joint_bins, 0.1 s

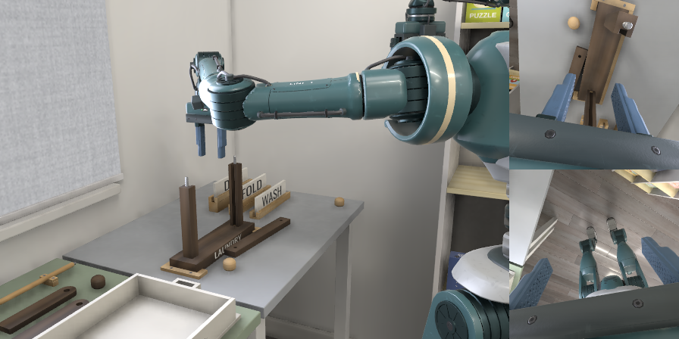R joints 121 12 -93 84 -60 97 -107, 416 1 457, 0 0 -100, 0 -100 0, 110. L joints 76 69 -65 75 82 -101 143, 469 513 280, -1 1 -100, 65 76 0, 45. Torso joints 484. Base. Camera -715 681 560, 94 -22 -26, -23 -97 -2

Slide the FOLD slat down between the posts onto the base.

128 128 128 128 128 128 128 255 128 128 128 128 128 128 128 105 128 133 130 135
